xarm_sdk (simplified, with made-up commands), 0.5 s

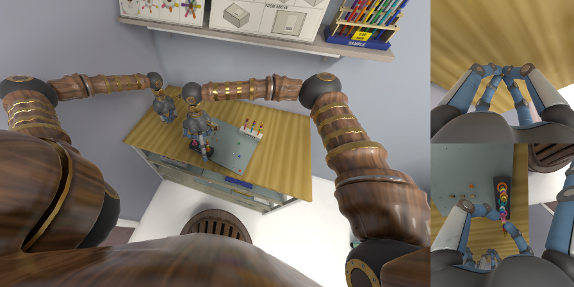R 527 185 983, 0 0 -100, -43 90 0, 21, tips 0 -20 163, 146 0 158, 0 20 163, -146 0 157. L 684 440 900, 0 0 -100, -3 -100 0, 8, tips 0 13 178, 14 0 178, 0 -14 178, -14 0 178. Base. Camera 107 18 1616, 53 10 -84, 19 -98 0
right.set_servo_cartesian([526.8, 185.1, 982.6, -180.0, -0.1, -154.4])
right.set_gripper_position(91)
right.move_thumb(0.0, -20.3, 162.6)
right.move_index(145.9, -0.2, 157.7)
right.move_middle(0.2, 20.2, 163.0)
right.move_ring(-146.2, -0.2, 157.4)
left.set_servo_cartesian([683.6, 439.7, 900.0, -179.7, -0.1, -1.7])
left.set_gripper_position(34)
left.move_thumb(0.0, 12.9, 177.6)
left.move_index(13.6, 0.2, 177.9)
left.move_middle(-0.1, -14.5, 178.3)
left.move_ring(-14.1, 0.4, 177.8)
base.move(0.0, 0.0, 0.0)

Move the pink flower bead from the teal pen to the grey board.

right.set_servo_cartesian([526.5, 185.1, 971.5, -180.0, 0.0, -154.4])
right.set_gripper_position(80)
right.move_thumb(0.0, -18.3, 162.6)
right.move_index(146.2, -0.3, 157.5)
right.move_middle(0.2, 17.2, 163.0)
right.move_ring(-146.2, -0.2, 157.0)
left.set_servo_cartesian([683.6, 439.7, 900.1, -179.7, -0.1, -1.7])
left.set_gripper_position(0)
left.move_thumb(0.0, 9.5, 175.8)
left.move_index(9.3, 0.4, 175.6)
left.move_middle(-0.1, -8.6, 175.3)
left.move_ring(-9.3, 1.1, 175.7)
